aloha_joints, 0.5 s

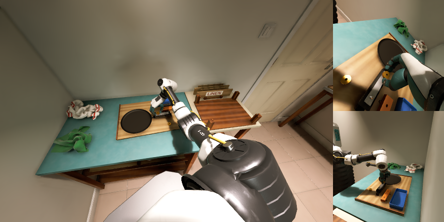R joints 40 25 62 57 -98 -80, 530 -344 876, 0 0 -100, 26 97 0, 27, tips 16 25 124, 24 68 125, 6 67 124, -10 43 56, -22 42 51. Torso joints 391. Base. Head -38 47. Camera 62 -54 1493, 53 -42 -74, -62 -79 1
[0.695, 0.444, 1.079, 1.003, -1.719, -1.393, 0.28, 0.016, 0.025, 0.124, 0.024, 0.068, 0.125, 0.006, 0.067, 0.124, -0.010, 0.043, 0.056, -0.022, 0.042, 0.051, 0.391, 0.000, 0.000, 0.000, -0.667, 0.817]

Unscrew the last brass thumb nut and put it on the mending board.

[0.328, 0.440, 1.608, 0.644, -1.302, -0.319, 0.32, 0.015, 0.023, 0.124, 0.024, 0.070, 0.126, 0.006, 0.070, 0.125, -0.010, 0.042, 0.060, -0.021, 0.039, 0.054, 0.391, 0.000, 0.000, 0.000, -0.665, 0.816]
